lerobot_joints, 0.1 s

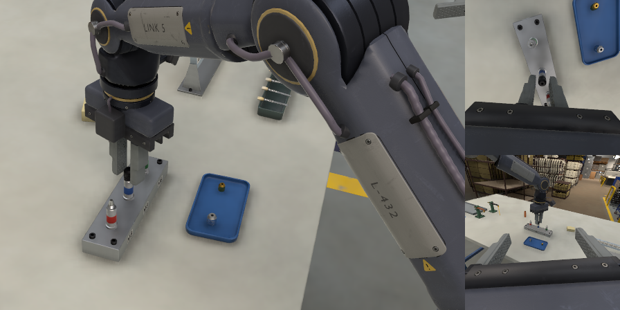R joints 23 -4 0 135 78 64 33, 379 -142 278, 54 83 -15, 84 -52 17, 110. L joints -7 50 -12 65 -12 66 107, 602 226 76, 0 0 -100, -98 -22 0, 22. Torso joints 484. Camera 73 601 629, 53 -58 -62, -67 -73 11
{"right_j1.pos": 23.0, "right_j2.pos": -4.1, "right_j3.pos": -0.2, "right_j4.pos": 134.5, "right_j5.pos": 78.0, "right_j6.pos": 64.2, "right_j7.pos": 33.3, "right_grip.pos": 100, "left_j1.pos": -6.7, "left_j2.pos": 50.0, "left_j3.pos": -11.6, "left_j4.pos": 65.3, "left_j5.pos": -12.3, "left_j6.pos": 65.5, "left_j7.pos": 107.1, "left_grip.pos": 20, "t1.pos": 483.9}

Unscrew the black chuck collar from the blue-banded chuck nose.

{"right_j1.pos": 23.0, "right_j2.pos": -4.1, "right_j3.pos": -0.2, "right_j4.pos": 134.5, "right_j5.pos": 78.1, "right_j6.pos": 64.2, "right_j7.pos": 33.2, "right_grip.pos": 100, "left_j1.pos": -3.0, "left_j2.pos": 49.6, "left_j3.pos": -4.3, "left_j4.pos": 65.3, "left_j5.pos": -18.4, "left_j6.pos": 66.4, "left_j7.pos": 83.1, "left_grip.pos": 20, "t1.pos": 484.0}
